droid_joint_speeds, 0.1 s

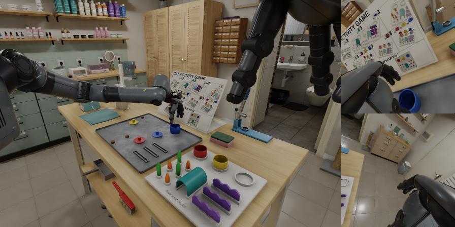R joints 89 67 -54 84 -102 85 -144, 649 -168 1264, 0 -1 -100, 100 0 0, 96, tips 17 -13 122, 29 106 123, 6 107 125, -18 107 121. L joints 20 60 -22 94 27 -81 76, 621 492 947, 0 0 -100, -60 -80 0, 68, tips 17 -4 123, 27 -89 125, 6 -89 125, -13 -41 67. Torso joints 700. Camera 493 -353 1319, 11 92 -38, 99 -12 -1

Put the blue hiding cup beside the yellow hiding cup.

[0.01, -0.02, 0.00, -0.02, -0.01, 0.00, 0.00, 0.00, 0.000, 0.000, 0.000, 0.000, 0.000, 0.000, 0.000, 0.000, 0.000, 0.000, 0.000, 0.000, 0.01, -0.01, -0.01, -0.04, 0.00, 0.03, -0.01, 0.29, 0.000, 0.000, 0.000, 0.000, 0.000, 0.000, 0.000, 0.000, 0.000, 0.000, 0.000, 0.000, 0.000]
